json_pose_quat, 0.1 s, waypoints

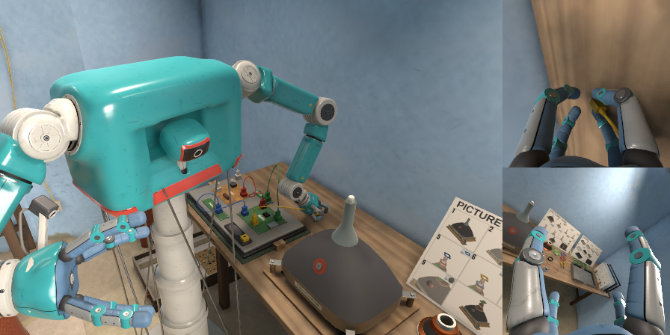R 439 -319 502, 53 84 -7, 85 -53 1, 126, tips 0 -73 123, 72 0 123, 0 72 123, -72 0 123. L 200 542 18, 22 67 -71, 52 -70 -50, 27, tips 0 20 123, 20 0 123, 0 -20 123, -20 0 123. Base. Camera 742 -454 801, -59 65 -47, 74 67 0
{"right": {"position": [0.439, -0.319, 0.502], "rotation": [0.328, -0.639, -0.356, -0.598], "gripper": 0.126, "thumb": [0.000, -0.073, 0.123], "index": [0.072, 0.000, 0.123], "middle": [0.000, 0.072, 0.123], "ring": [-0.072, 0.000, 0.123]}, "left": {"position": [0.200, 0.542, 0.018], "rotation": [0.323, -0.900, -0.215, -0.199], "gripper": 0.027, "thumb": [0.000, 0.020, 0.123], "index": [0.020, 0.000, 0.123], "middle": [0.000, -0.020, 0.123], "ring": [-0.020, 0.000, 0.123]}, "base": [0.000, 0.000, 0.000]}

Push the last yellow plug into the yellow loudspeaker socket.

{"right": {"position": [0.439, -0.318, 0.503]}, "left": {"position": [0.200, 0.541, 0.017], "rotation": [0.248, -0.930, -0.220, -0.157], "thumb": [0.000, 0.021, 0.123]}, "base": [0.000, 0.000, 0.001]}
